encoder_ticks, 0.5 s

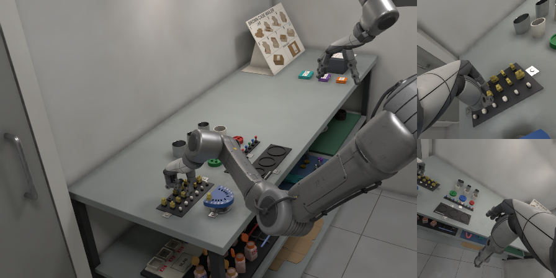R joints 56 77 -45 129 -118 80 -115, 515 -249 308, 0 0 -100, 100 0 0, 104, tips 9 -10 133, 25 112 135, 7 113 135, -11 113 131. L joints 35 13 -23 69 1 -67 42, 765 214 30, 0 0 -100, -98 -21 0, 6, tips 16 -35 134, 17 -66 135, 7 -47 80, -11 -43 71. Torso joints 860. Base. Camera -137 938 843, 64 -60 -48, -72 -69 -8
2691,2929,1539,3516,700,2957,737,104,9,-10,133,25,112,135,7,113,135,-11,113,131,2445,2192,1790,2833,2062,1287,2528,6,16,-35,134,17,-66,135,7,-47,80,-11,-43,71,860,0,0,2048

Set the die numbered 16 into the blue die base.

2691,2929,1539,3516,700,2956,737,104,9,-10,133,25,112,135,7,113,135,-11,113,131,2445,2192,1790,2833,2063,1287,2527,1,17,-39,134,17,-62,135,7,-47,80,-11,-43,72,860,0,0,2048
